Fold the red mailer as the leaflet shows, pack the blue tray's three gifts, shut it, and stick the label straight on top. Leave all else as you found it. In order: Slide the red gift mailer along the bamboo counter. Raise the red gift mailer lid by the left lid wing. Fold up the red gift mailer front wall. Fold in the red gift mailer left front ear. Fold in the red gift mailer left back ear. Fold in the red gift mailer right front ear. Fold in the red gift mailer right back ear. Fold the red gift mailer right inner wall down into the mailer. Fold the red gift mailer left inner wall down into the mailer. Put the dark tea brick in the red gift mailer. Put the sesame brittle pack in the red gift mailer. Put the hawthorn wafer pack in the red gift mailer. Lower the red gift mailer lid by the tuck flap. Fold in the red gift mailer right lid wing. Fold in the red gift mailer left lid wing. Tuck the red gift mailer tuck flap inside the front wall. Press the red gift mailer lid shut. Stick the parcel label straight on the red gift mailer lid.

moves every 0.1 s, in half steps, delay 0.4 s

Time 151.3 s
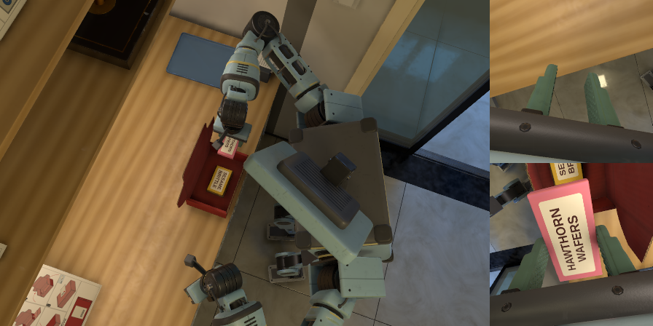C570 R504842389500600501406500533054e523793461 L477835271463593499575531559033e534796204

hold
R500502500
R497506498
R484524495
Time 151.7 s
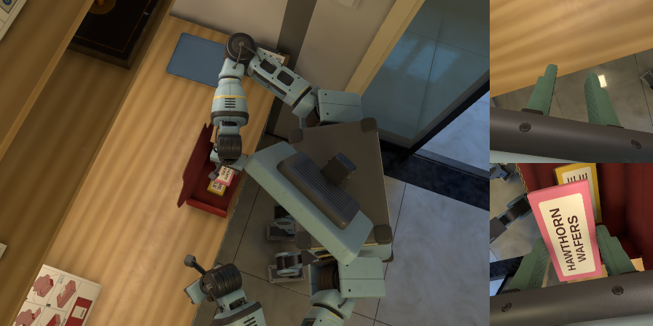C570 R502864371500600501406500534054e509801447 L477835270463593499575531559033e534796204

R472542492
R473556495e489524488
R482562498e492526490
R491560499
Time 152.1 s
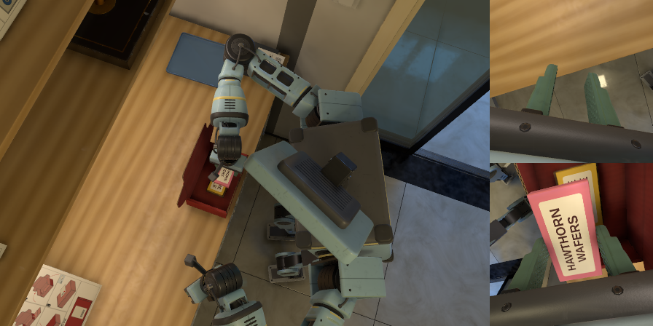C570 R502864370500600500406500534054e509801447 L477835271463593499575531559033e534796204

R497554501
R500544500
R500528500499500502513
R500514500
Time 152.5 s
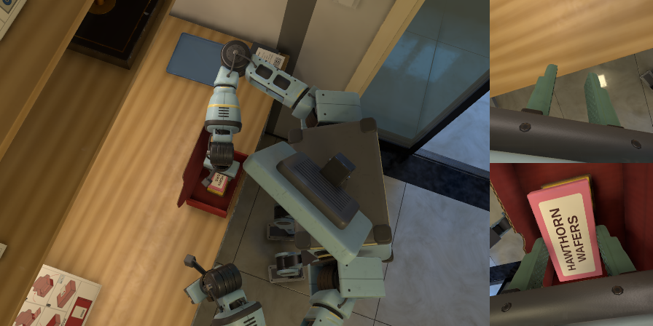C570 R497876369501600500406501534054e506807445 L477835270463593499575531559033e534796204

hold
hold
hold
hold
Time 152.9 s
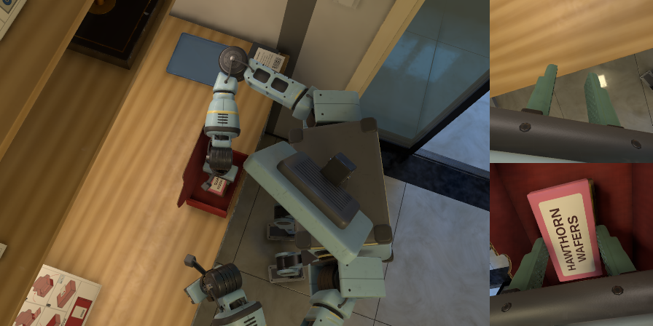C570 R496886369500600500406500534056e506813444 L477835271463593499575531559033e534796204

R501458498 L470486540508518495500
R506414499e504450505 L440470581514536492500
R518400504e511440512 L431464596515540491500
R530400509498500499500e518444516 L434466595518540490500
R524388508493496500500 L434464595518542490500
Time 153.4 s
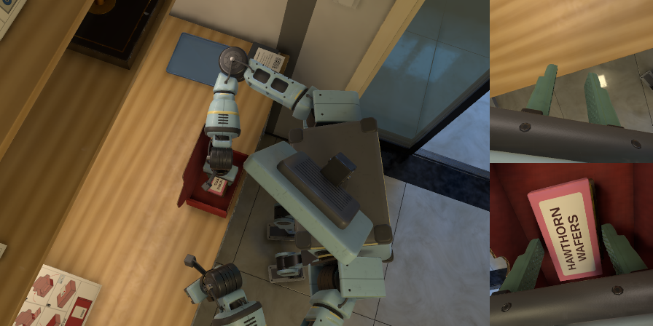C570 R496885369500600500406500534067e506813444 L477834271463593500576530558033e534796204

R510380504488492500500 L432466594517542492500
R491376504486490500500 L432464594517540492500
R475380506486490500500 L437468586517536492500
R458384507486490500500e520466513 L462482554512522496500
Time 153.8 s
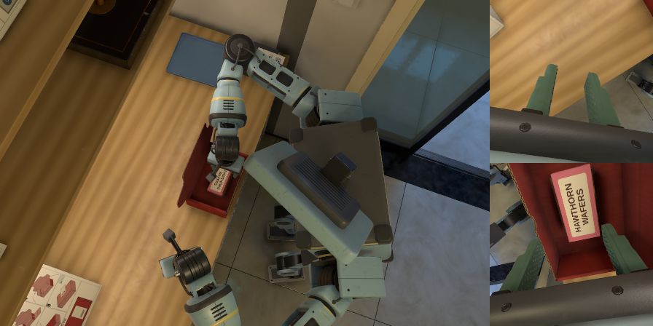C570 R501862370500600498406500534067e508801447 L461827292474594523592517535033e520793216

R440392510486490500500e513472506 L488494516
R426398509486490500500e505478496 L499498497501500503500e501498498
R415414511485488502465e495484485 Le503496495
R406462515485488502500e486510489
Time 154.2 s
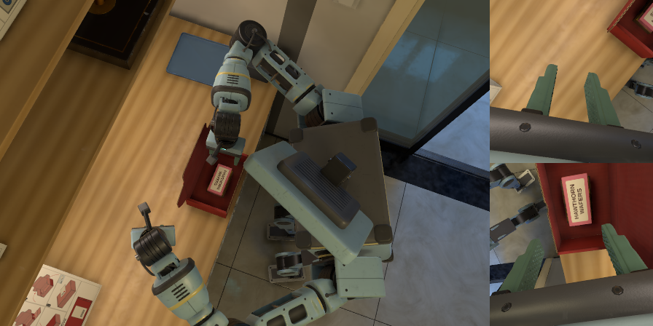C570 R498835371499599488404503527067e515792453 L447820312490591539599508509033e506794236

R405504516485492502500e483522489 L499496502500500500500
R439518511490496501500
R479510503
hold
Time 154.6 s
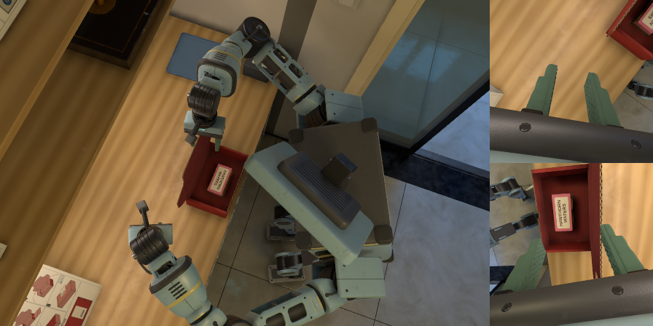C570 R481815373500597476402504517056e516787452 L447820312489591540599508507033e505793238

R501502498
hold
hold
hold
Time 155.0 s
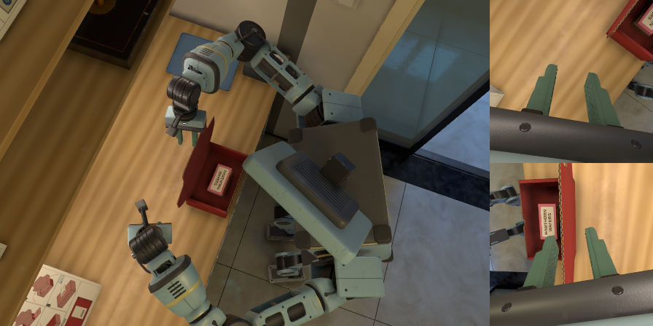C570 R470817375501595470401505514032e514790451 L447819312490591540599508507033e505793239

L501500498
hold
hold
L500500500
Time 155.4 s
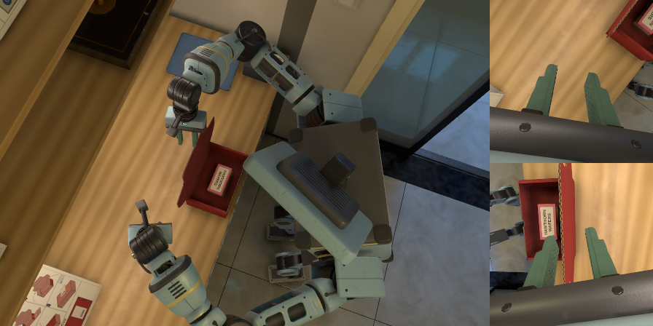C570 R470817375500595470401505514032e514790451 L447819312490591540599508507033e505793239

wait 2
B498501496
B492505485
B484511469
B476516454
B470519443
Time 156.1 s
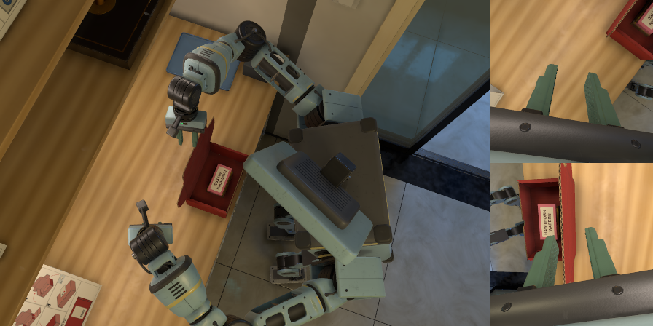C570 R470817375500595470401505514032e514790451 L447819312490591540599508507033e505793238

B467522436
B466524432
B466523433
B469521439
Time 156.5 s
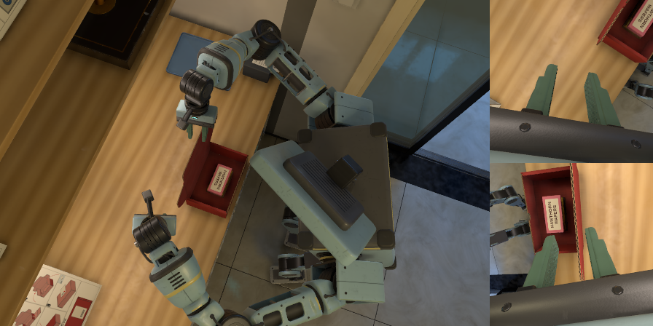C570 R480817382498595470403505523032e531790453 L451820321493591541600508499033e503793242

B474518448
B480514460
B488508475
hold
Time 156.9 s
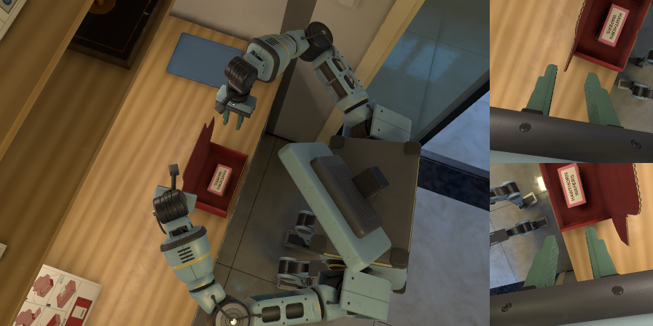C570 R507817392492595471409505542032e570790452 L467819338502591541597508478033e501793251

hold
hold
L500500500
hold
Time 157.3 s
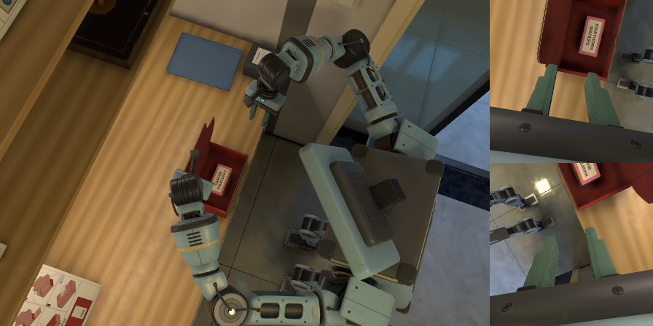C570 R525817396488595473416505553032e595790447 L478819347507591541594508466033e500793257

hold
hold
hold
hold
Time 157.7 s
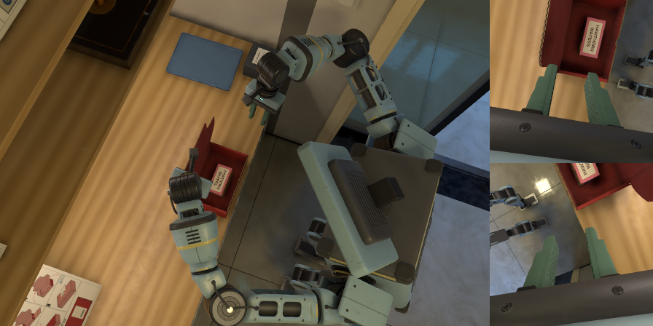C570 R524817397488595473416505553032e594790448 L477820348507591541594508466033e500793257

hold
R462522523490492505500 L483506516
R423546549478482512500 L467512531
R408558561474480515500 L460516541
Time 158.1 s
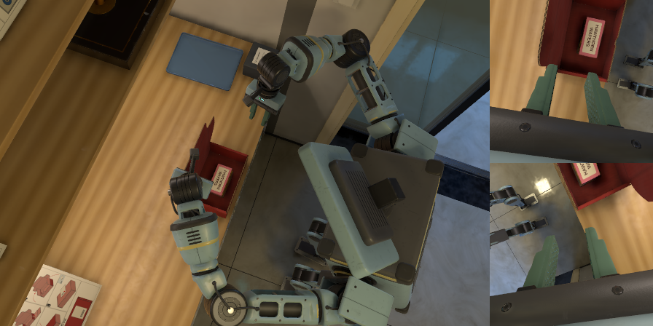C570 R524817396488595473416505553032e594790447 L477819348507591541594508466033e500793257

R409554559476480516500e463544487 L465512537
R414552548480482513500 L480506521
R418550537484488511500
R426552520491494506500
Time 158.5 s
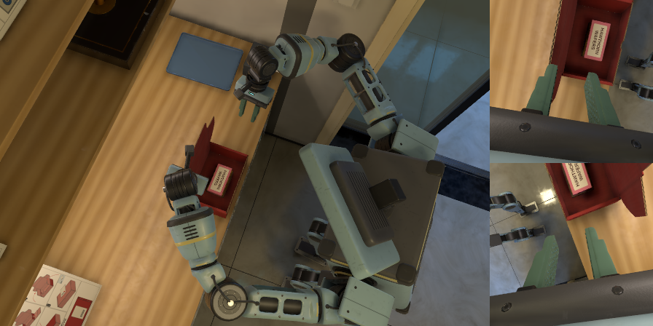C570 R513823403486591462411506545032e592796447 L472821352507591541594508466033e500794262

R438550509498498503500
R463530503
R487510502
hold
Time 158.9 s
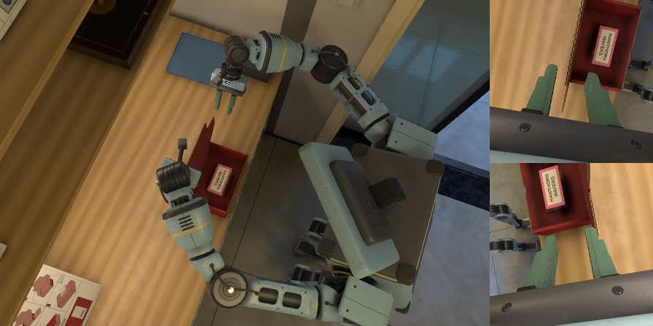C570 R495835412484583447406504534032e581805442 L469822356507591541594508466033e500794269

R500500500
hold
hold
R497500501 L497502501
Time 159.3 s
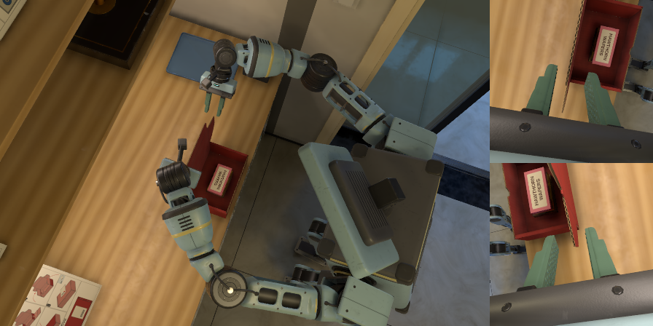C570 R488840413484583446406503533032e573808436 L469822356507591541594508466033e500794269

hold
hold
hold
R500522496 L505524510
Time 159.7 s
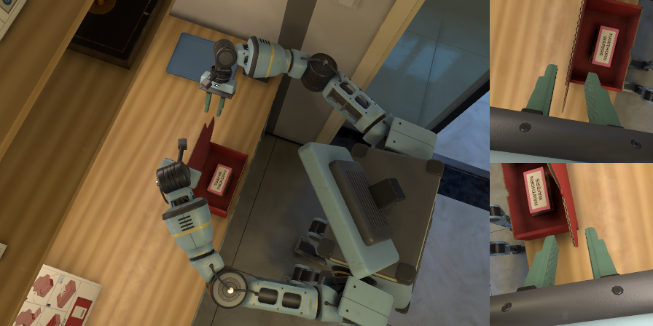C570 R488840413484583447406503534032e573808436 L468822356507591541594508466033e500794269

R500546493 L508550521498498499500
R499556494e502522504 L508562526
R499548494 L509554524
R500530496 L506532513
hold
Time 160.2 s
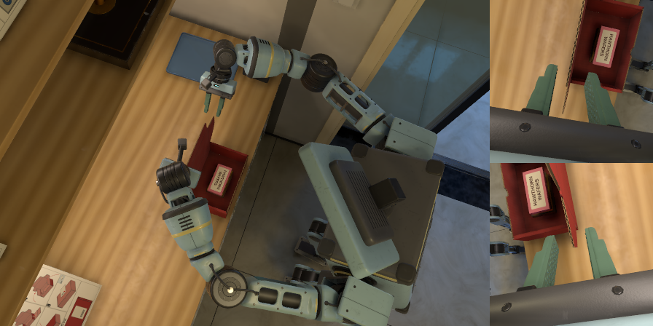C570 R488842412484583447406503533032e573808436 L469824357507591541594508466033e500795269

hold
R500500500500500500468 L500500500501500498467
L500502500
L500502500500500500500
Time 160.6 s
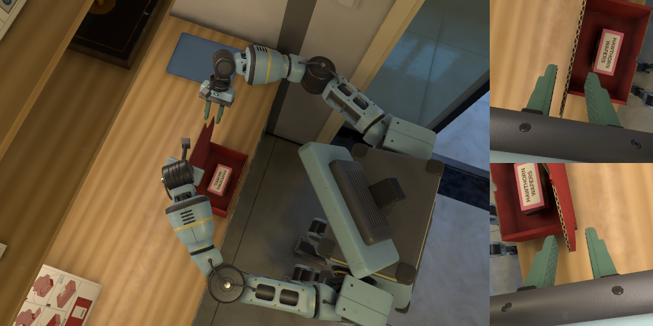C570 R488852411484583447406503534032e574813436 L470836362507591540594507467033e499801272

hold
hold
hold
hold
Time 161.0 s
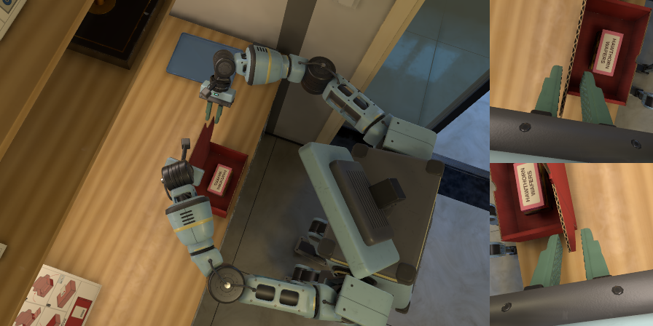C570 R488852411484583447406503534016e574813436 L470836362508591540594507467015e499801271

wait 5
L507500497507500523500e495490462
L512502496515500544500
R502498497501500503500 L515504491518502554500
L514506492519502557500
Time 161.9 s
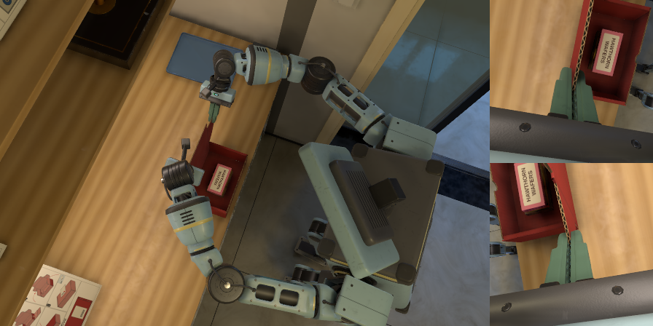C570 R488852411484583447406503533002e574813436 L470836361507591540594507467002e499801271

R502500501 L513508494519502557500
R502500501498500499500 L512510496519500557500
L510512495519500557500e501512468
R504498500500500500500 L509512496518502554500
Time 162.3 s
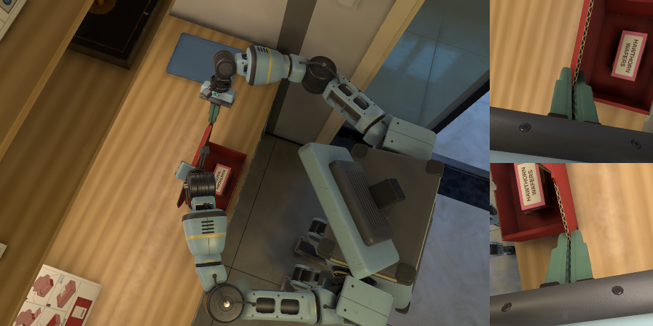C570 R488852411482583447406501533002e574813437 L473836360478584551586540470002e498800260

L507512497517502553500
L506514499517500553500
L504514498518498554500
L501512498518498554500e504568500
